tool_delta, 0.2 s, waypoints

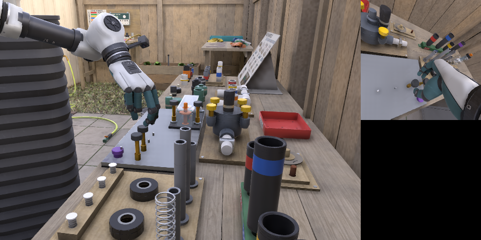R -92 223 658, 0 100 0, 72 0 -69, 36, tips 14 21 124, 24 73 125, 6 73 125, -10 41 66, -21 39 60. Base. Camera 326, 0 33 94, 100 0 0

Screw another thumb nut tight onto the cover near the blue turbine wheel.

R501501509500500501501t499500500i500500499m500500500r500500500l500500499 B500500500
